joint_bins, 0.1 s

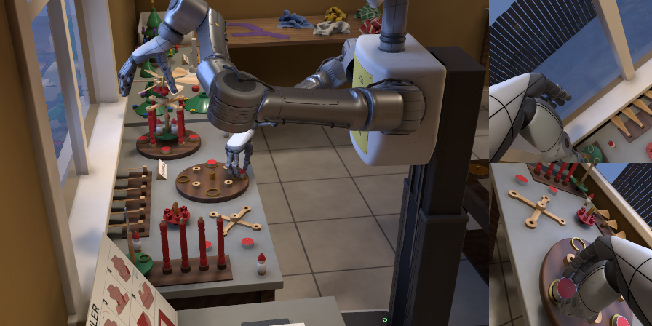R joints -5 66 -24 128 55 -48 -4, 441 -341 54, 0 -1 -100, 70 72 -1, 31, tips 15 27 134, 26 75 135, 7 75 136, -11 46 61. L joints 93 39 -59 103 65 -98 79, 675 11 489, 0 0 -100, -100 0 0, 104, tips 9 10 133, 25 -112 135, 6 -113 135, -11 -113 131. Torso joints 775. Base. Camera 468 1440 1015, -2 -89 -47, -100 3 -2

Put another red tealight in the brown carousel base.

128 127 127 127 127 128 128 40 128 128 128 128 128 128 128 128 128 128 128 128 128 128 128 128 128 128 128 255 128 128 128 128 128 128 128 128 128 128 128 128 128 128 128 128
